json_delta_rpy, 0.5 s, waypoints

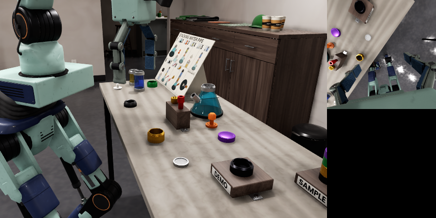R 421 -103 1036, 0 0 -100, 0 -100 0, 138. Base. Camera 720 -667 1192, -35 87 -35, 92 38 1

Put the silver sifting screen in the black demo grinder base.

{"arm": {"position": {"x": -1.6, "y": -0.5, "z": 0.7}, "rotation": {"roll": 0.1, "pitch": -0.1, "yaw": 0.0}}, "base": {"forward": 17.5, "left": 2.9, "turn_left": 0.0}}
